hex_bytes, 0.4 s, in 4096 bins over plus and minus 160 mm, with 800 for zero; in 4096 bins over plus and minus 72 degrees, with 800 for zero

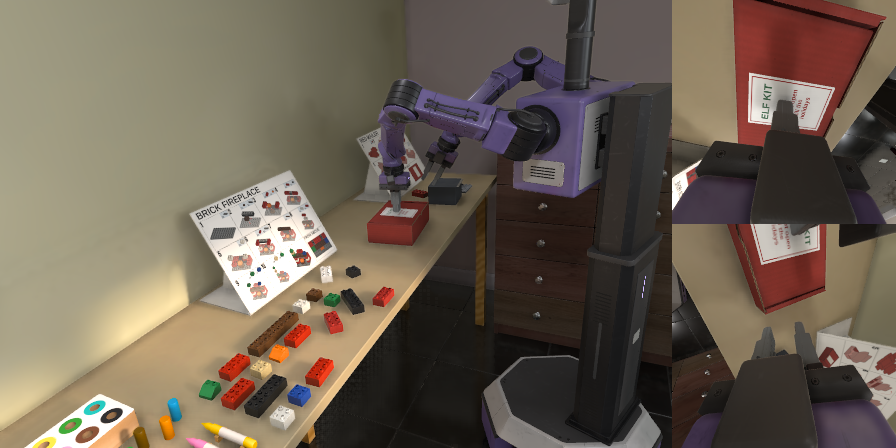R 284 469 1589, -42 89 20, -81 -46 36, 31. L 154 537 1513, 3 100 6, 92 0 -40, 0. Base. Camera 624, -4 36 93, 99 10 0

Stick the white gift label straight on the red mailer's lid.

45E95962F9737F48ED7858058707708078007FFFFF800800800
